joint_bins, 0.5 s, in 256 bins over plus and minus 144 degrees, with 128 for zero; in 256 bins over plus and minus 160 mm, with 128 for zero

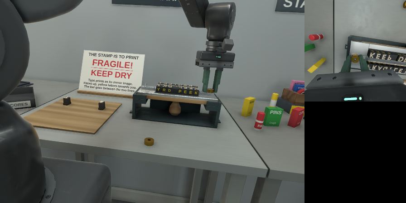R joints 29 51 68 0 61 139, 551 -348 111, 0 0 -100, -20 98 0, 24. Torso joints 468. Base. Camera -85 -207 251, 95 8 -31, 10 -99 6

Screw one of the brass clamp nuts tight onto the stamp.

128 128 128 128 128 148 91 128 128 128 128
